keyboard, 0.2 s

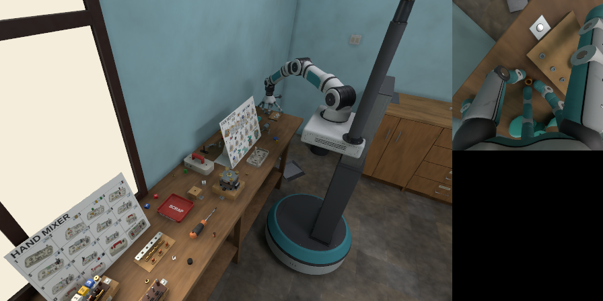R 363 941 1790, 6 100 -4, -61 1 -80, 23, tips 0 -19 147, 111 -36 131, 12 16 147, -12 16 147, -113 -37 129. Base. Camera 958, 1 60 80, 100 -2 0

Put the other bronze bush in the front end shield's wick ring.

> x5 thumb 0 4 0 middle -3 -3 0 ring 2 -3 0
